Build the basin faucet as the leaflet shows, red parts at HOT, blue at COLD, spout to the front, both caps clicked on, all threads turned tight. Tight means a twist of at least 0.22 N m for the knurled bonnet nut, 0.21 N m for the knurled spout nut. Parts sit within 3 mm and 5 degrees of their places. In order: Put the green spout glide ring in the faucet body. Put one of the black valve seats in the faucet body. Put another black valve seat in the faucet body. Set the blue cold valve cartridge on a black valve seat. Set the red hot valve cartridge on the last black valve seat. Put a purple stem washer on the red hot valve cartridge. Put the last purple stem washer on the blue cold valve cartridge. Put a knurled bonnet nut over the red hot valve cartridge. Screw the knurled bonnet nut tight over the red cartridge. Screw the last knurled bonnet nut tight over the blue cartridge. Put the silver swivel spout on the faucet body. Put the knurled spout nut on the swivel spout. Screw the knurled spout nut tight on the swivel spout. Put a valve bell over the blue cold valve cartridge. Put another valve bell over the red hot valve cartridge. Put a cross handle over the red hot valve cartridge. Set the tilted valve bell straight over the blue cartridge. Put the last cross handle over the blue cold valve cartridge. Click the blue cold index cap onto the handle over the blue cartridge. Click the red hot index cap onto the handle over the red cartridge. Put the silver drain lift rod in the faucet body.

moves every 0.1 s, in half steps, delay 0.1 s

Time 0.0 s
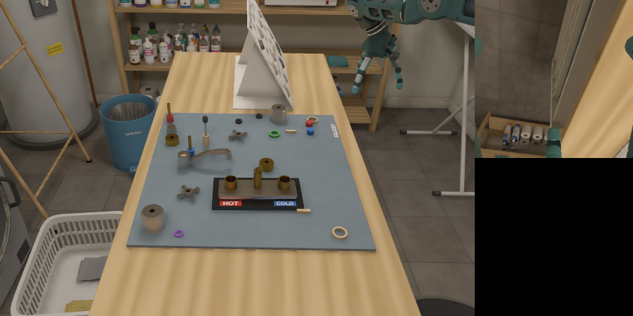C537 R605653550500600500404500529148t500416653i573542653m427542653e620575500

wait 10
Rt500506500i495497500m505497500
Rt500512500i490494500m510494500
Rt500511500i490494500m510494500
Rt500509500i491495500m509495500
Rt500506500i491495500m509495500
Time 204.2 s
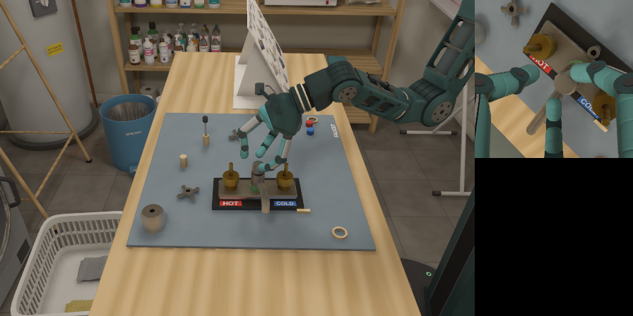C537 R512642436457590496590543508039t500473652i525514652m475514652e611623463

R499490498502502467500t500502499i498499499m502499499
R502504499503502463500t500507498i493496497m507496497
R502512499503502463500t500501500i499500500m501500500
R502514499503502463500t500504499i495497499m505497499
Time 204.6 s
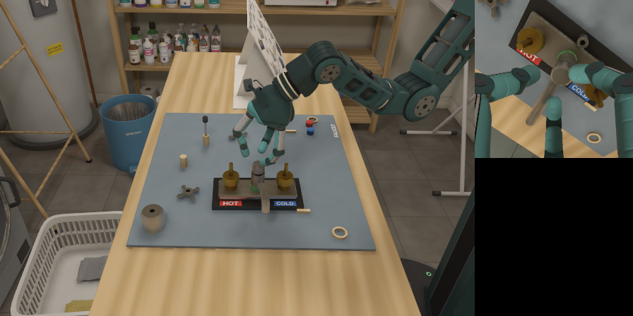C537 R513641436481598498598519507032t500476651i522512651m479512651e599618459

R500516500503502472500t500497501i502501502m498501502
R500518500502502483500i501500501
R500514500501502492500m498501501
R500506500
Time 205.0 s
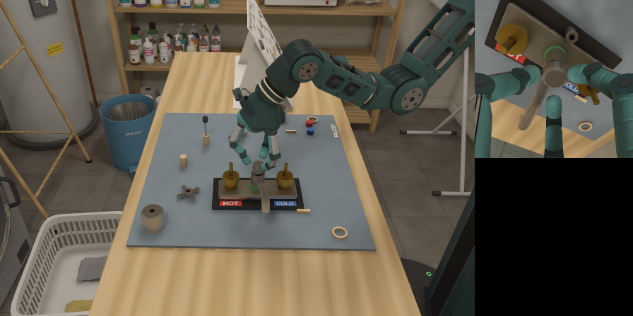C537 R514645436499600500600501506034t500475652i522513652m478513653e590612457

R500500500500500500500
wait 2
R500502500
R501506502
R501512502502498499500
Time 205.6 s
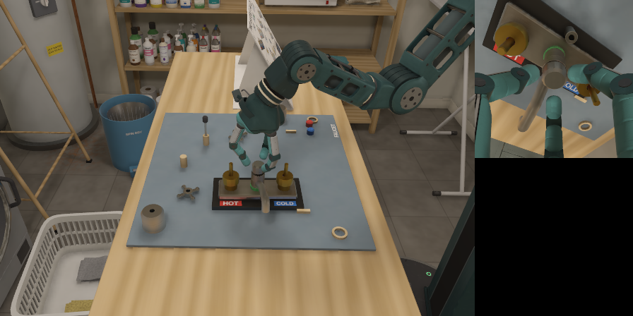C537 R514646436500600500600500506035t500474652i522513652m478513653e590612457

R501518502t500501500i499499500m502499500
R500514500t500505500i496498500m504497500
hold
Rt500505500i496498500m505497500
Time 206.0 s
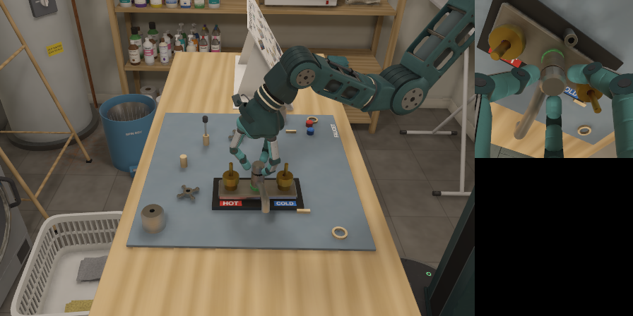C537 R514649436500600500600500507032t500476652i521512652m479512653e590612457

R500500500500504500500t500501499i499499499m502499499
R500502500500538500500t500505498i494496497m507496497
R501502502500580500500t500510495i488493493m512493493
R500500500501602502500t500511495i487492493m514492492
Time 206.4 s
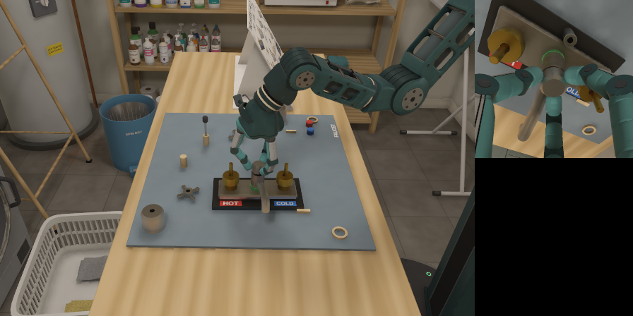C537 R514649436501600500600499495025t500478652i518511652m482510652e590612456

R499500498501608502500t500511495m514492492
R499498498500608500500t500511495i487493494m514491492
R500498500500608500500
R499498498501608502500
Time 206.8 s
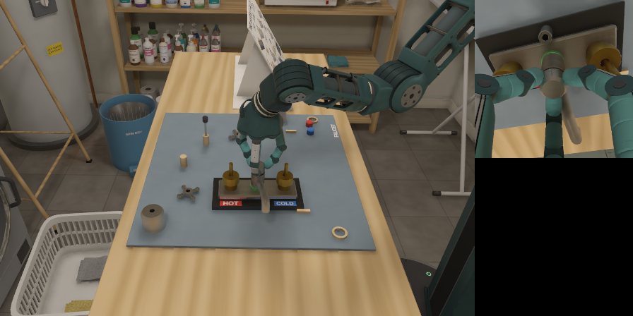C537 R514649436500600500566500425023t500480651i517510651m483510651e584606449

R499498498501604502500t500509496i489494495m512493494
R500498500500570500500t500504499i495497498m505497498
Rt500499500i501500500m499500500
R500498500498468501500t500499500
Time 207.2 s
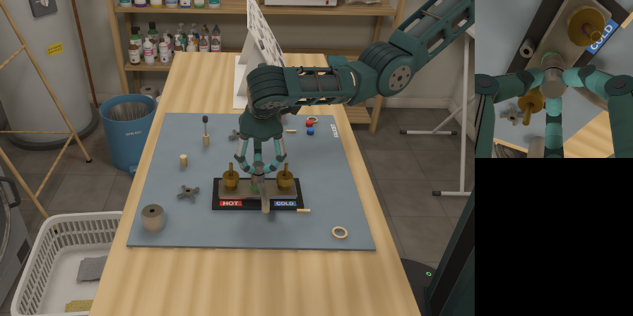C537 R514649436500600501502501400023t500480651i517510651m483510652e575594445

R500498500498418501500t500499500i501501500m499500500
R500500500500396500500
R501500502500392500500t500500499
R501500502500390500500
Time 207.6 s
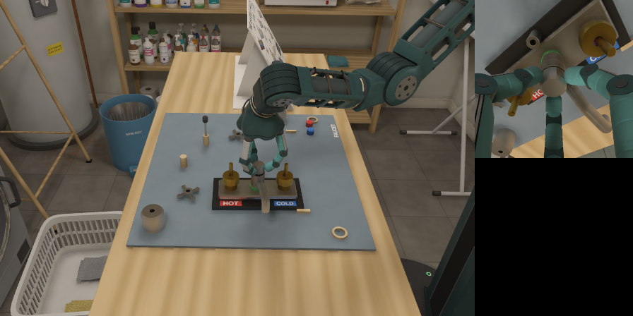C537 R514649436500600500548500412027t500477652i519511652m481511652e581602448

R501500502500390500500t500501499
R500500500500392500500
R500500503501394502500t500498501i501501501
R500500503501428502500t500499501i499499500m502499500
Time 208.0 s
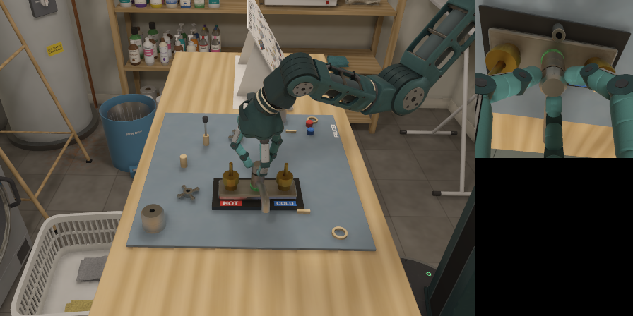C537 R514649436501600500597499476027t500477651i519511652m481511652e589611455

R498500501498476501500t500504499i492496497m508495497
R500502500499532498500t500510496i486492493m514492493
R500502500500580500500t500511495i485491492m516491491
R500500500500604500500t500506497i491495495m511494494
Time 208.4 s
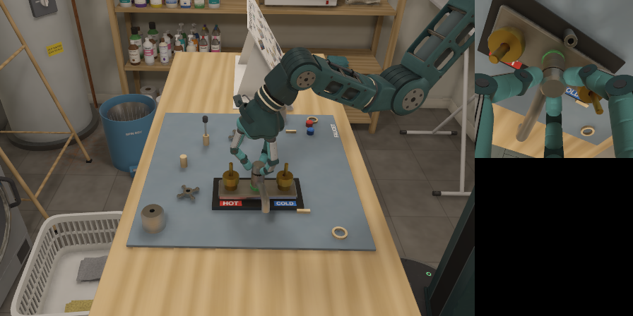C537 R514649436500600500600500497024t500479651i517510651m483510652e590612457

R499498498500610500500i491495495m511493494
R499498498500610500500t500507497i489494495m513492493
R499498498501610502500t500509496i487493493m515492492
R499498498502608499500
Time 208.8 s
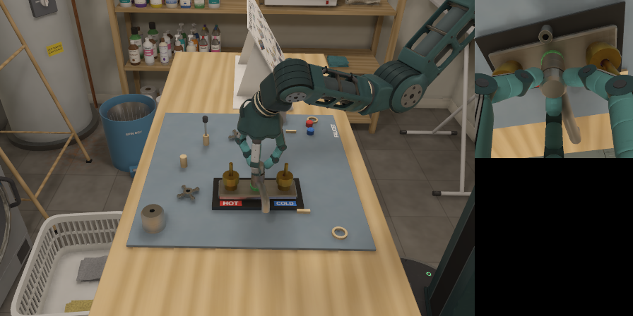C537 R514649436500600499567500426023t500479651i517510651m483510651e585606450

R500498500500606500500i487493494
R498498501500572500500
R498498501502528499500
hold
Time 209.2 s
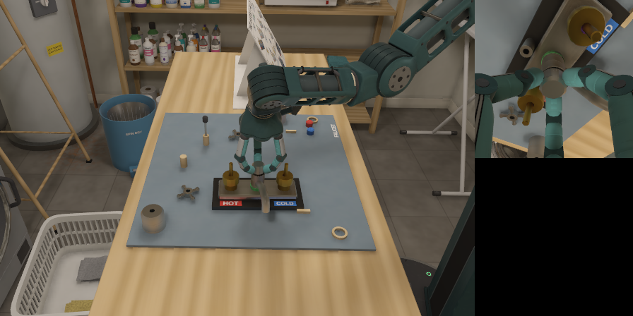C537 R514650436500600500502500400023t500480650i516510651m483510651e575594445

R501498502500500500500
Rt500505498i491496496m511494495
hold
Ri492496496m510494495
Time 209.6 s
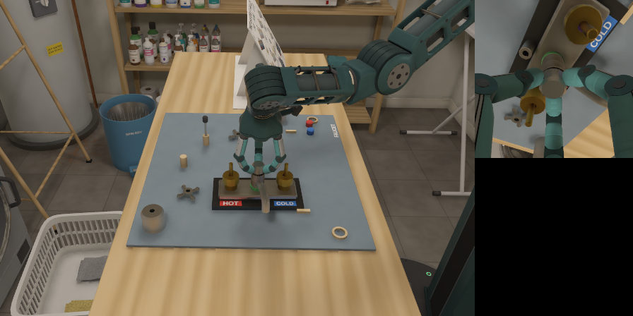C537 R514649436500600501500501400023t500479651i516509651m483510651e574594445

Rt500502499i496498498m504497498
R498498501500498500500t500500499i501500500m500500499
R500498500500464500500t500499500m499500500
R500500500498420501500
R501500502500396500500
